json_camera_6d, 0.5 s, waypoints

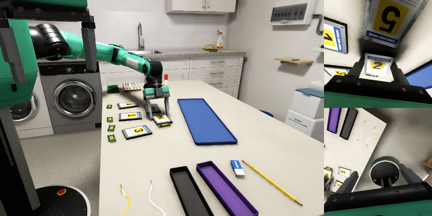R -172 -68 320, 0 93 38, -59 30 -75, 110. L -12 30 847, 14 99 -1, 94 -13 32, 69. Camera 1163, 0 -93 -38
{"right": {"position": [-0.172, -0.068, 0.320], "rotation": [0.806, 0.224, -0.548, -0.592, 0.302, -0.747], "gripper": 0.110}, "left": {"position": [-0.012, 0.030, 0.847], "rotation": [-0.314, 0.058, 0.948, 0.938, -0.132, 0.319], "gripper": 0.069}}

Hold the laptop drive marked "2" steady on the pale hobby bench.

{"right": {"position": [-0.158, -0.023, 0.405], "rotation": [0.946, 0.121, -0.301, -0.325, 0.352, -0.878], "gripper": 0.061}, "left": {"position": [-0.010, 0.005, 0.791], "rotation": [-0.019, 0.042, 0.999, 1.000, -0.017, 0.020], "gripper": 0.060}}
